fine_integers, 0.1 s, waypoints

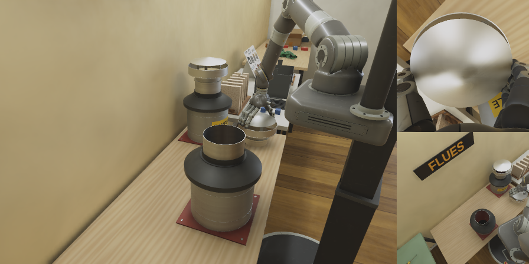R 459 -396 139, 1 2 -100, 44 90 3, 152, tips 0 -113 162, 30 104 170, 0 108 166, -30 104 169. Camera -60 932 809, 51 -72 -47, -82 -58 0
45904,-39606,13884,7144,30512,430,15230,0,-11280,16211,3035,10395,16960,0,10767,16583,-3034,10444,16946

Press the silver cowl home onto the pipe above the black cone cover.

45751,-38859,16993,7161,30539,481,15230,0,-7687,17817,3034,8266,17867,0,9314,17270,-3034,8177,17931
